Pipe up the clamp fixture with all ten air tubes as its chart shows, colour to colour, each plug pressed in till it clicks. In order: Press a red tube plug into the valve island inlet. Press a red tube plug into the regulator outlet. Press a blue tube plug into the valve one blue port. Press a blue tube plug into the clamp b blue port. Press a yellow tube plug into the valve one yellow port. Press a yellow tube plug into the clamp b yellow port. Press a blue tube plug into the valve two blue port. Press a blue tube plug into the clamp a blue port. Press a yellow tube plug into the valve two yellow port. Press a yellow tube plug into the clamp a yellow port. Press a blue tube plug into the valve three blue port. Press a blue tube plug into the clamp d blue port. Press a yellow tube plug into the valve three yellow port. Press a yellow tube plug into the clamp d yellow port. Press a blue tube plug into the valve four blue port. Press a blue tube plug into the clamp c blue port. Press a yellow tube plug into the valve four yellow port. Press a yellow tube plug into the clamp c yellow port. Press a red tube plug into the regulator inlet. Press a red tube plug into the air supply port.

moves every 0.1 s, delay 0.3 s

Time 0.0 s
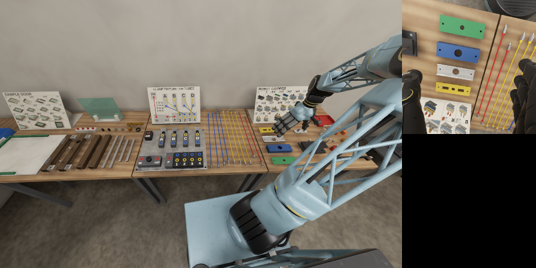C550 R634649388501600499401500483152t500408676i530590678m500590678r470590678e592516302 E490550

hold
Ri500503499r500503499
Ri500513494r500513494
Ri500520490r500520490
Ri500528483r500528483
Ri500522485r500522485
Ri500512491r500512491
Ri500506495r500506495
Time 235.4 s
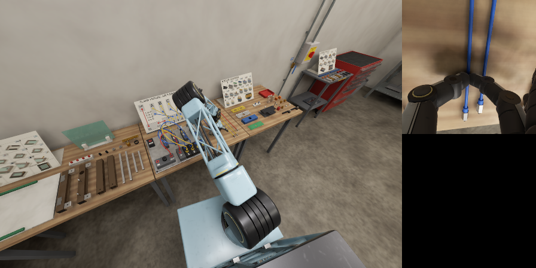C549 R535737459514599508587484546000t500490673i530612667m500507677r470609668e485588382 E483549

R519502465t500520490m500465479r500494503
R518502467i500505497r500495503
R514502474
R509502481i500505497e506495500
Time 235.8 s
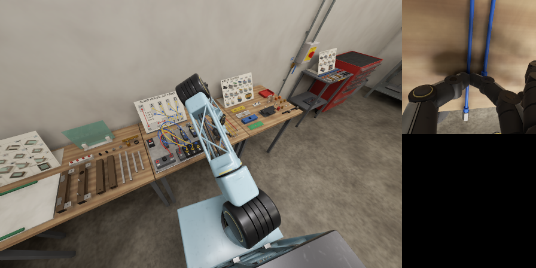C549 R542738446513599508587484546000t500491673i530604673m500507677r470601673e491579381 E483549

R504502490
Rr500499500
R501502498
hold
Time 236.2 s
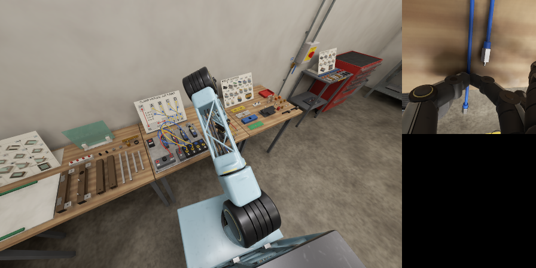C549 R548738434513599508587484546000t500491673i530607671m500507677r470595676e497573380 E483549

hold
hold
R500499499
R500496498
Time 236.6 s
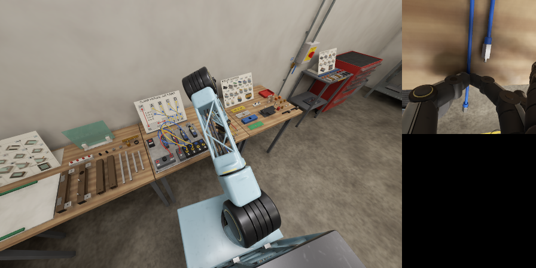C549 R549738433514599508587484546000t500491673i530608670m500507677r470594676e497573380 E483549

R501491495500502499500t500514494i500504497m500474486r500508496
R502487490500504497500t500504499i500510493m500491496r500520489
R504489482501508494500t500493502m500507501r500524486
R506494474502513491500t500496502i500516487m500505501r500520487
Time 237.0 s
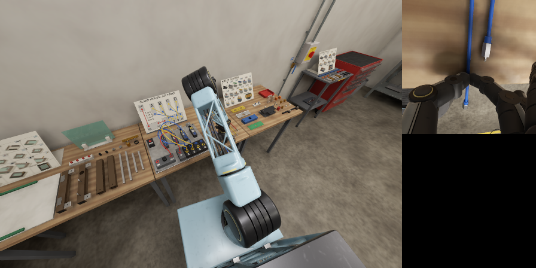C549 R549737432514599508587484546000t500491674i530608670m500507677r470594676e497572380 E483549

R508499468502516489500t500494501i500512490m500507500r500513490
R508502467501516489500t500498501m500502500
R506507473500513490500t500495500i500503497m500505500
R505511481500510493500t500493500m500507500
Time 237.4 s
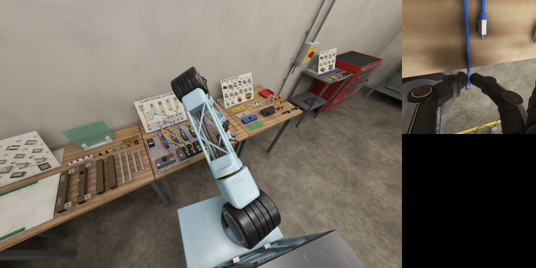C549 R551733424524597507591475532002t500486675i530619662m500511678r470620661e488571375 E483549

R503512490500505496500t500491500m500509500
R502510496500502498500
hold
Rm500501500
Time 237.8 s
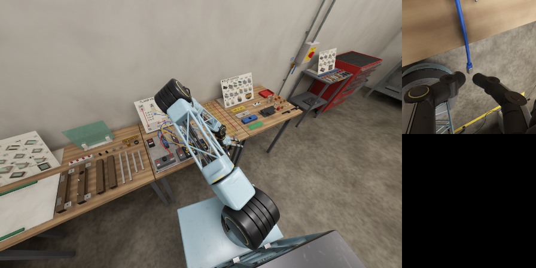C549 R554736414535593503592465516014t500481676i530624657m500518678r470624657e471580370 E483549

R500500500
hold
R500501500499500500500
R501502502497500499500
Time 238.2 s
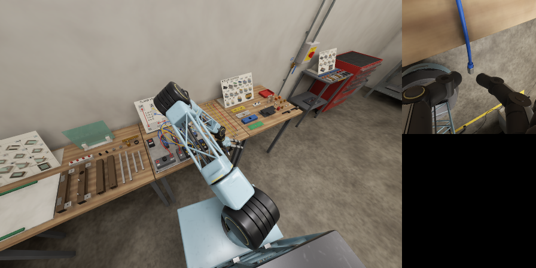C549 R554738413536593502592464515024t500476676i530625657m500522678r470624657e469583370 E483549

R501503505494499498500
R501505508490498498500
R502507509487498497500
R504509508488499496500
